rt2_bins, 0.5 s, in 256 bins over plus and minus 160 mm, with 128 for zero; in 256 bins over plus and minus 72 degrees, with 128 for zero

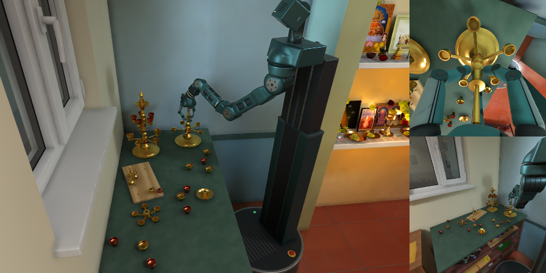R 295 -510 168, 0 0 -100, -83 56 1, 26, tips 0 -23 152, 18 10 152, -18 10 153. Base. Camera 980 967 1019, -41 -75 -51, -89 46 3

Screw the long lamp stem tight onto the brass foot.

0 128 128 128 128 128 224 220 128 132 128 125 126 128 131 126 128 128 128 128
